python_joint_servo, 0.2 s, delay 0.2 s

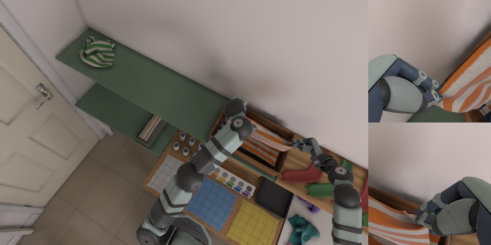R joints 133 32 71 67 46 -29 -18, 629 -112 646, 4 67 -74, 100 -1 5, 0, tips 13 38 104, 18 42 106, 3 38 105, -10 38 102. L joints 140 -1 40 32 69 -47 -52, 626 151 663, 5 0 -100, -100 0 -5, 0, tips 12 -39 103, 19 -42 105, 3 -37 104, -11 -38 102. Torso joints 838. Base. Camera 138 175 1431, 39 16 -91, 50 -86 6
right.servo_j([2.327, 0.556, 1.233, 1.174, 0.802, -0.504, -0.310])
right.gripper.move(0.000)
right.move_thumb(0.013, 0.038, 0.104)
right.move_index(0.018, 0.042, 0.106)
right.move_middle(0.003, 0.038, 0.105)
right.move_ring(-0.010, 0.038, 0.102)
left.servo_j([2.451, -0.021, 0.703, 0.565, 1.196, -0.821, -0.902])
left.gripper.move(0.000)
left.move_thumb(0.012, -0.039, 0.103)
left.move_index(0.019, -0.042, 0.105)
left.move_middle(0.003, -0.037, 0.104)
left.move_ring(-0.011, -0.038, 0.102)
torso.move(0.838)
base.move(0.000, 0.000, 0.000)

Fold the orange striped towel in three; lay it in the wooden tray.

right.servo_j([2.317, 0.619, 1.239, 1.294, 0.787, -0.432, -0.299])
right.move_thumb(0.017, 0.066, 0.087)
right.move_index(0.015, 0.021, 0.094)
right.move_middle(0.004, 0.030, 0.099)
left.servo_j([2.465, 0.115, 0.952, 0.794, 1.259, -0.548, -0.859])
left.move_thumb(0.017, -0.065, 0.088)
left.move_index(0.015, -0.021, 0.095)
left.move_middle(0.005, -0.030, 0.100)
left.move_ring(-0.011, -0.039, 0.102)
